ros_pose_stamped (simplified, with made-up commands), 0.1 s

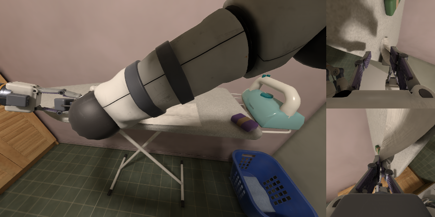R 452 215 967, 79 48 -38, -46 5 -89, 2. L 468 360 935, 44 -78 -44, 43 -25 87, 50. Camera 154 6 1152, 82 6 -58, 7 -100 0
right_pose: {position: {x: 0.4516, y: 0.2153, z: 0.9667}, orientation: {x: -0.659, y: 0.506, z: -0.203, w: 0.518}}
right_gripper: {position: 0.0023}
left_pose: {position: {x: 0.4677, y: 0.3596, z: 0.9349}, orientation: {x: 0.787, y: 0.319, z: 0.064, w: 0.525}}
left_gripper: {position: 0.0498}

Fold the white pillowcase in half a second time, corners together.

right_pose: {position: {x: 0.4515, y: 0.2154, z: 0.9667}, orientation: {x: -0.659, y: 0.506, z: -0.203, w: 0.518}}
right_gripper: {position: 0.0000}
left_pose: {position: {x: 0.4678, y: 0.3575, z: 0.9350}, orientation: {x: 0.785, y: 0.323, z: 0.062, w: 0.525}}
